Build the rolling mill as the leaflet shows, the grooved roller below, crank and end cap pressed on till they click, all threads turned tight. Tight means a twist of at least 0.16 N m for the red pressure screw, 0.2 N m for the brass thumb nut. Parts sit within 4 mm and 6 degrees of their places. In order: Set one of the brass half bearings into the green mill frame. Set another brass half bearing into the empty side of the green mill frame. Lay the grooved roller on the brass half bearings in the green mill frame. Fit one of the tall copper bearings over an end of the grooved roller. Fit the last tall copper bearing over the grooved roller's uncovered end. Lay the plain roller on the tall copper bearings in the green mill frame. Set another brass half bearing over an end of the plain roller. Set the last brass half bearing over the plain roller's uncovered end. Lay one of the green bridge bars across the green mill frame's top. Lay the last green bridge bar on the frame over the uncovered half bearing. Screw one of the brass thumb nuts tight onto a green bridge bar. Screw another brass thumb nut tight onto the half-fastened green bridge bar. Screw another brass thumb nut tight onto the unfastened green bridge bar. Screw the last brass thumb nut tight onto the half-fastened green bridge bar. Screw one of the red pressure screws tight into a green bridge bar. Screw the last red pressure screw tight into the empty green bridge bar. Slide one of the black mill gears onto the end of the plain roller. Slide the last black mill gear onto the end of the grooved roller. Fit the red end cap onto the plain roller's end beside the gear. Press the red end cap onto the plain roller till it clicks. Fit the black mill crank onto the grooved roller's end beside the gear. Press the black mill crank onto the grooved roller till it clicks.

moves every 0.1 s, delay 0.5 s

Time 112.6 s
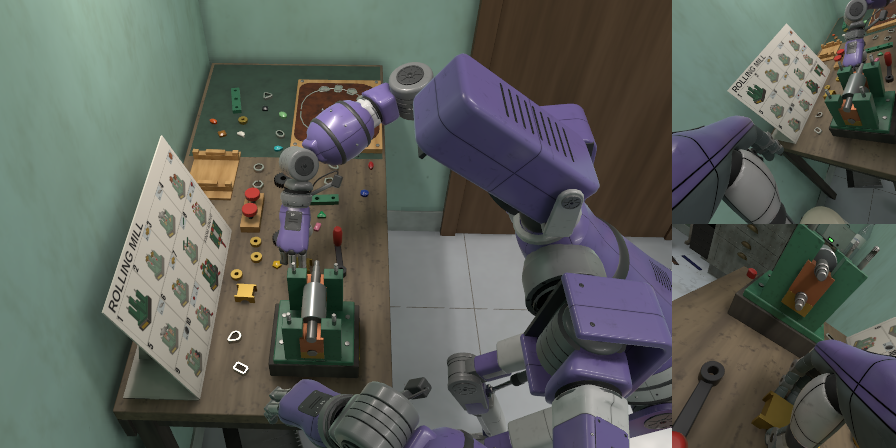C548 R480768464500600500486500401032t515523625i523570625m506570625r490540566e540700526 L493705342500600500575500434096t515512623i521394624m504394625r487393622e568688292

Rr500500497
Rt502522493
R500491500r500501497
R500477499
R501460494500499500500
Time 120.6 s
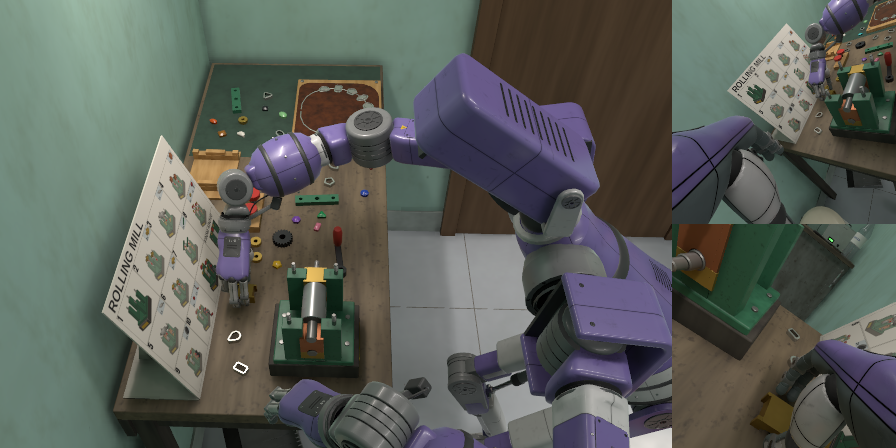C548 R451767447500600500493500400044t515518624i523576626m507577625r490540566e517705495 L493705342500600500575500434096t515512623i521394624m504394625r487393622e568688292

Rt500505500i500495500m500495500
Rt501508498i500496499m499496499r500500499
Rt502518495i499492498m499493497r500500497
Rt503526492i499488496m499488495
Rr500500497
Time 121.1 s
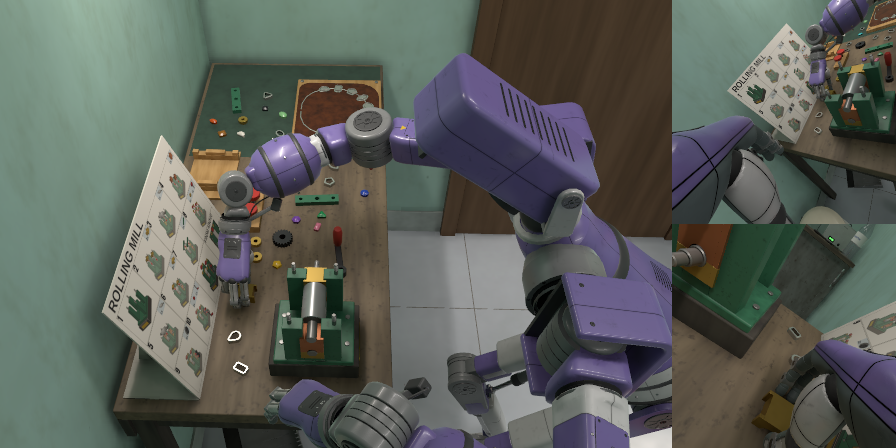C548 R451768447500600500493500400037t515520625i524572626m507572625r490540566e517705495 L493705342500600500575500434096t515512623i521394624m504394625r487393622e568688292

Rt502525492i498486496m500487495r500500497
Rm500488496
Rr500500497
hold
R500489500r500501497
R501475499
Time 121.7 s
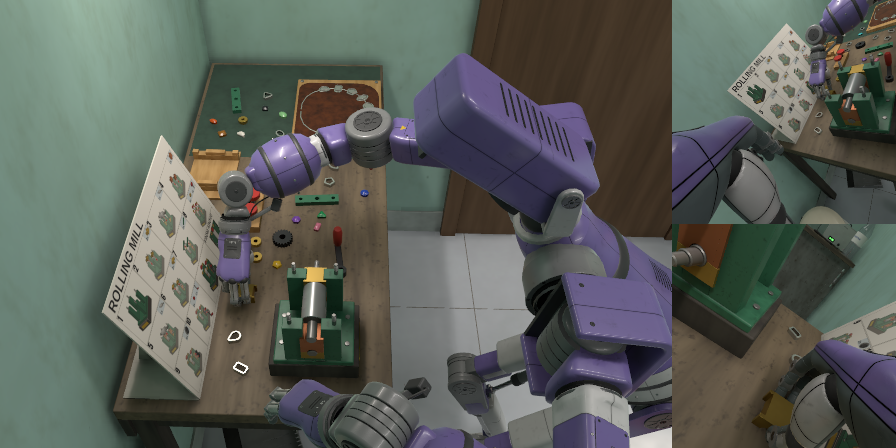C548 R451768447500600500493500400028t515525624i524568625m506568625r490540563e517705495 L493705342500600500575500434096t515512623i521394624m504394625r487393622e568688292

R503457496
R508445491r500501498e501470511
R514437484499499500500e503465512
R520439477e505467510
R525442470e504469506
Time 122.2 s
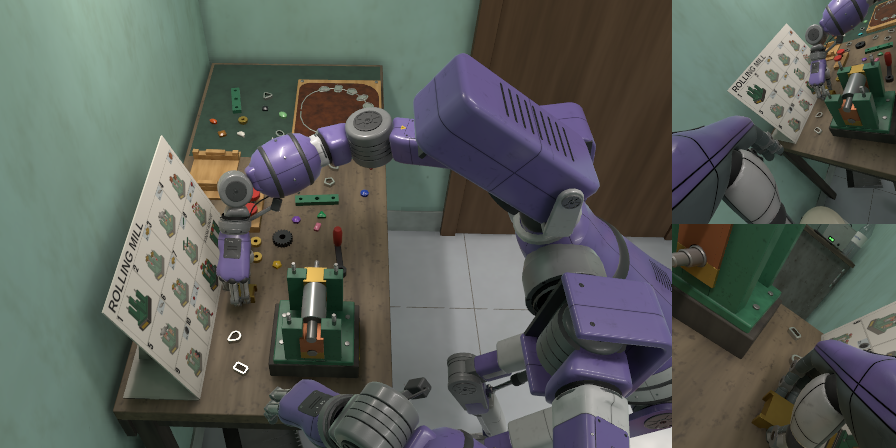C548 R451767447500600500493500400027t515525624i523568625m506568625r490541559e517705495 L493705342500600500575500434096t515512623i521394624m504394625r487393622e568688292

R529447465500499499500e503472501
R533455461e502473498 Le500500501
R536460457500499500500e502474495
R540471454e500477491
R542479450500499500500e499481488
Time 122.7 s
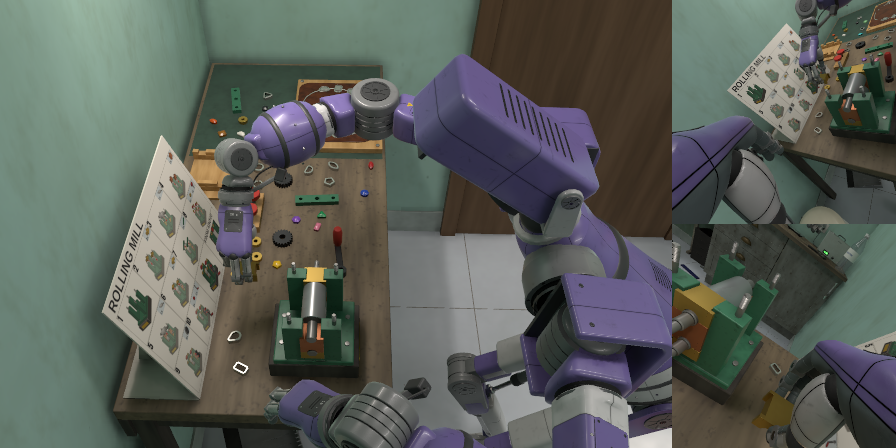C548 R456740440500600500494500400027t515525624i523568625m506568625r490542556e518690501 L493705342500600500575500434096t515512623i521394624m504394625r487393622e568688292

R538494455e497486486
R531507463
R521520475
R512527487
R505521494
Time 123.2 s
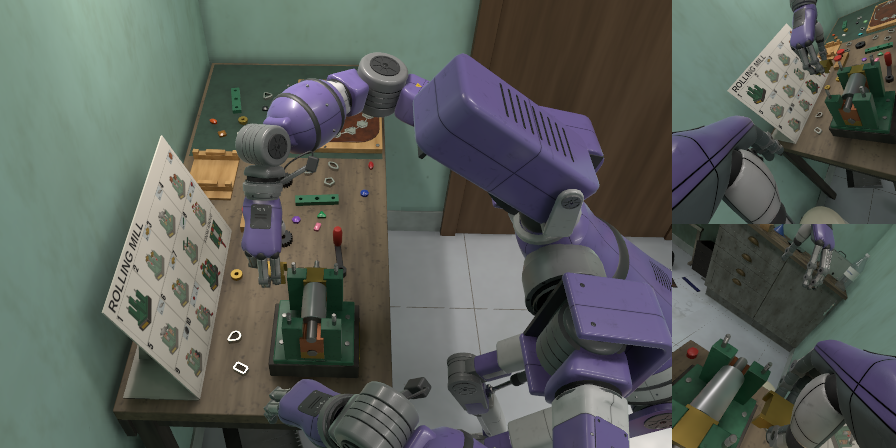C548 R474717420499600500495500400027t515525624i523568625m506568625r490542556e520676499 L493705342500600500575500434096t515512623i521394624m504394625r487393622e568688292

hold
hold
hold
hold
R500500500
